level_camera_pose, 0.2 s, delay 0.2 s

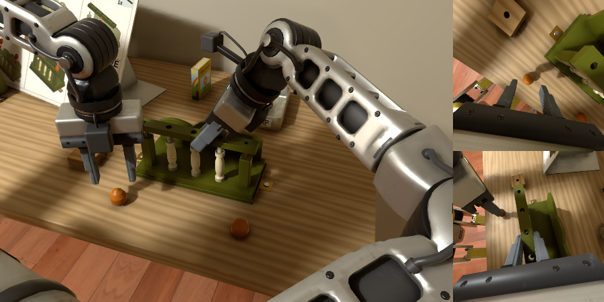R -31 368 487, -55 82 17, 30 0 95, 21. L -171 408 442, 0 100 0, 99 0 14, 46. Base. Camera 471, 1 63 78, 100 -2 0
R492592372445582517530500595021 L457602360500600500599500514046 B500500500

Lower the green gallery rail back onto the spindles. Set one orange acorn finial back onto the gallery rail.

R492593372445582517530500595001 L457602361
